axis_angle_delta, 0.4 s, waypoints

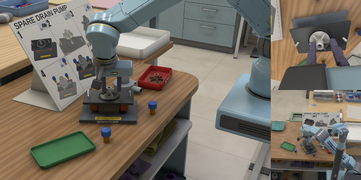R 469 405 90, 13 -19 -97, -84 -54 -1, 32. Camera -48 1151 547, 43 -78 -46, -87 -49 1

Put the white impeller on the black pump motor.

position: 0.2 -0.1 1.3; rotation: 0.27 0.16 0.95 0.8
